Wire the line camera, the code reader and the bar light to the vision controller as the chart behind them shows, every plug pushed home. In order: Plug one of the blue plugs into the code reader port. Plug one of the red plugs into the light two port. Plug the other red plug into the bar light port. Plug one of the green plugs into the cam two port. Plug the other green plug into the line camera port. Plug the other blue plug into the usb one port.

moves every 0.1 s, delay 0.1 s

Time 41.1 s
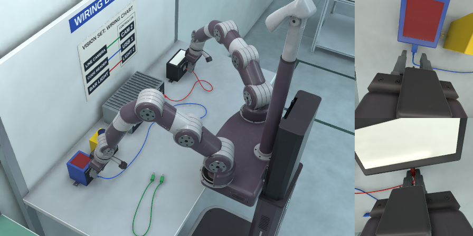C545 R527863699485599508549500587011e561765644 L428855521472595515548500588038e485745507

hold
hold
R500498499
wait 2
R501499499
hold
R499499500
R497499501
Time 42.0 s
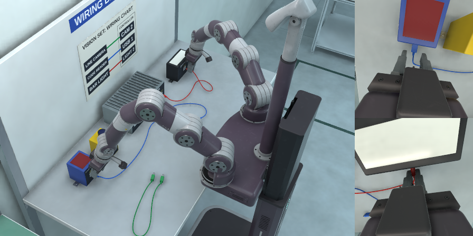C545 R527862699485599508549500587011e561765644 L428855521472595515548500588038e485745507

R496500502
R496499502
R496500502
R495500502
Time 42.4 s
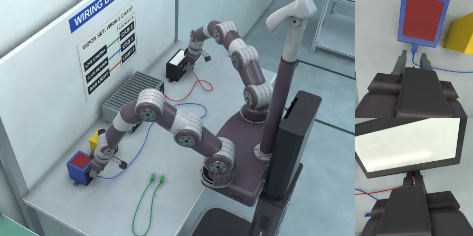C545 R526862700486599508549500587011e560766644 L428855521472595515548500588038e485745507

hold
hold
R495500502
R494500503
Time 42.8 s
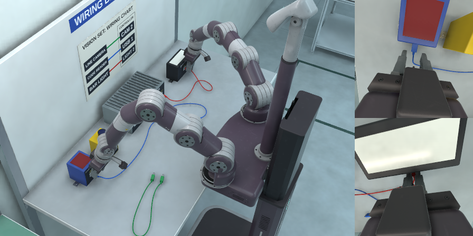C545 R525862700486599508549500587011e559767644 L428855521472595515548500588038e485745507

hold
R494500503
hold
hold
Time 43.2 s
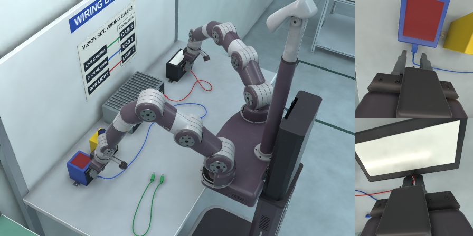C545 R524862701486599508549500587011e559767645 L428855521472595515548500588038e485745507

hold
hold
hold
R496500501
R495500502
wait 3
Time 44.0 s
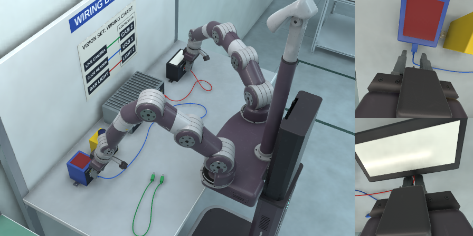C545 R524862701486599508549500587011e559768645 L428855521472595515548500588038e485745507

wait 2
R498500501
R500500499
R501500498
R502500498
R503500498
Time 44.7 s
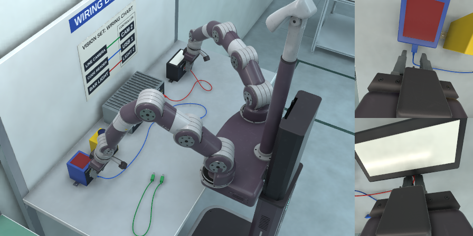C545 R524862701485599509549500587011e559767644 L428855521472595515548500588038e485745507

hold
hold
R502499497500500500511
hold
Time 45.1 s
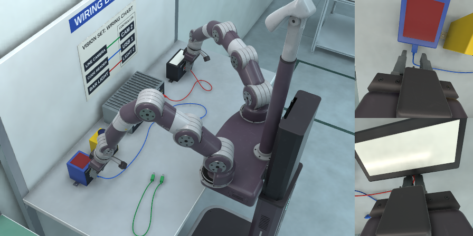C545 R524862701485598509549500587011e559766644 L428855521472595515548500588038e485745507

R502499499
hold
R501492499500500501500
R503480498502500503500
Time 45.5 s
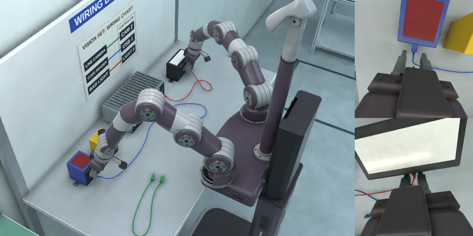C545 R525863700485598509549500587022e560766644 L428855521472595515548500588038e485745507

R504476497504500506521
R503481497504500509500
R502489498504500508500
R501495500
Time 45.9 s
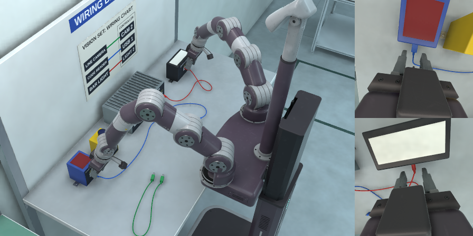C545 R526855699476596513549500587043e564758641 L428855521472595515548500588038e485745507

hold
hold
hold
hold
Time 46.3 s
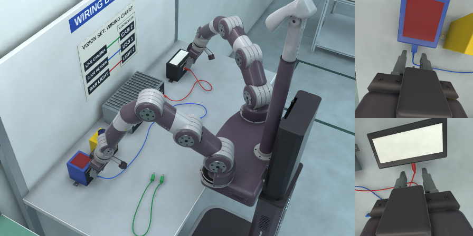C545 R526854700473595515549500587043e565757640 L428855521472595515548500588038e485745507

R501499499500500500511 L515495500500500499500
R502499497500500500495 L529490501500500496500
R511498488 L539486504500500493500
R519496475499500500500 L545484506500501491500
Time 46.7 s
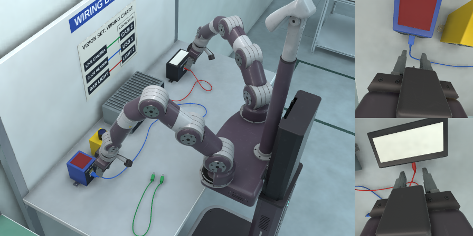C545 R527854699474595515549500587038e565756640 L436852522476596515548499588038e488741507

R512493459497500498500 L548483508500501489500
R500490448495500497500 L546483508499501488500
R492489443494500496500 L537486507499501490500
R490489443494500496500 L528490505500501492500
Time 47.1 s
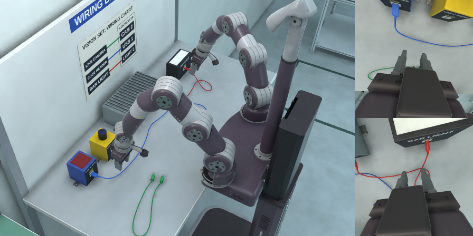C545 R530850681476596511549502587038e567747632 L455845526490599514548492587038e499732508

R490489443494499496500 L516494503
R491489443493499496500
R491489443493499496500 L502499499
R491489444494499496500
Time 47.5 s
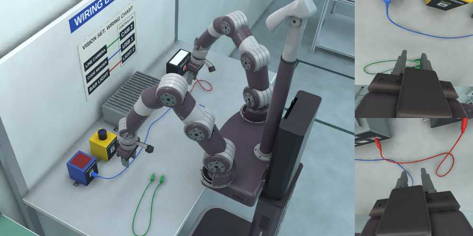C545 R525846656482598503549507587038e564738619 L461843527495599514548490587038e503730509

R492490453495499497500
R494492465496500498500
R497496481497500499500
hold
